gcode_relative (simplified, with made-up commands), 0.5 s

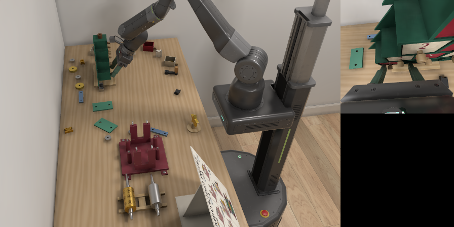R 615 -328 75, 58 0 -82, -1 -100 0, 60. Base. Camera 627 1134 1097, -15 -73 -67, -98 19 2

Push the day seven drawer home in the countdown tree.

G91 G1 X-8.5 Y-1.1 Z0.6
